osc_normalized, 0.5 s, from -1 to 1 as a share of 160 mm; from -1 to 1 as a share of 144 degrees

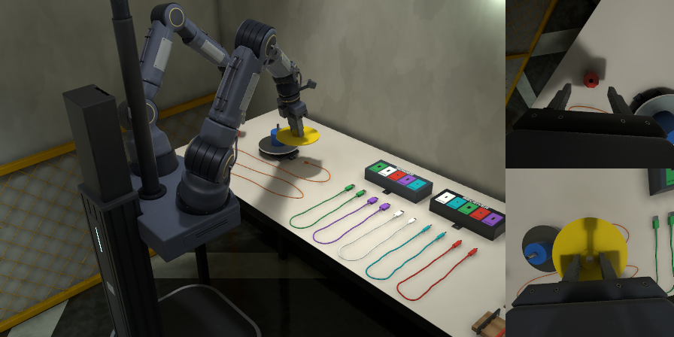R 503 -79 946, 19 -4 -98, -16 -99 1, 35. L 491 273 874, 0 0 -100, 56 -83 0, 70. Base. Camera -629 -1297 1777, 52 69 -51, 77 -63 -5

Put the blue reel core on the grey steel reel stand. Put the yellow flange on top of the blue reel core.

[0.129, 0.685, -0.016, 0.000, -0.004, 0.053, 0.54, 0.000, 0.002, -0.001, 0.000, 0.000, 0.000, -0.26, 0.000, 0.000, 0.000]
